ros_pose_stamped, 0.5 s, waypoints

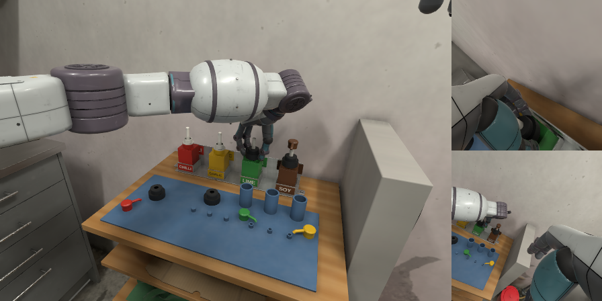R 521 -330 509, 0 0 -100, 100 0 0, 119, tips 21 -14 152, 30 130 154, 6 130 155. L 938 -33 117, 0 1 -100, -34 -94 0, 41, tips 21 -26 153, 30 -88 154, 5 -87 154. Camera 255 -270 472, 80 40 -44, 46 -89 2
right_pose: {position: {x: 0.5206, y: -0.3304, z: 0.5088}, orientation: {x: -0.707, y: -0.707, z: -0.001, w: 0.001}}
right_gripper: {position: 0.1190}
right_thumb: {thumb_x: 0.0213, thumb_y: -0.0136, thumb_z: 0.1519}
right_index: {index_x: 0.0299, index_y: 0.1296, index_z: 0.1536}
right_middle: {middle_x: 0.0058, middle_y: 0.1303, middle_z: 0.1545}
left_pose: {position: {x: 0.9377, y: -0.0333, z: 0.1166}, orientation: {x: -0.985, y: 0.173, z: 0.003, w: 0.002}}
left_gripper: {position: 0.0410}
left_thumb: {thumb_x: 0.0213, thumb_y: -0.0261, thumb_z: 0.1530}
left_index: {index_x: 0.0297, index_y: -0.0876, index_z: 0.1544}
left_middle: {middle_x: 0.0052, middle_y: -0.0874, middle_z: 0.1542}

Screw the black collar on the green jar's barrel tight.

right_pose: {position: {x: 0.5205, y: -0.3301, z: 0.5090}, orientation: {x: -0.707, y: -0.707, z: -0.001, w: 0.001}}
right_thumb: {thumb_x: 0.0212, thumb_y: -0.0135, thumb_z: 0.1519}
right_index: {index_x: 0.0300, index_y: 0.1295, index_z: 0.1536}
left_pose: {position: {x: 0.9361, y: -0.0343, z: 0.1179}, orientation: {x: -0.842, y: 0.539, z: 0.004, w: -0.002}}
left_gripper: {position: 0.0260}
left_thumb: {thumb_x: 0.0234, thumb_y: -0.0520, thumb_z: 0.1466}
left_index: {index_x: 0.0298, index_y: -0.0696, index_z: 0.1505}
left_middle: {middle_x: 0.0063, middle_y: -0.0784, middle_z: 0.1523}
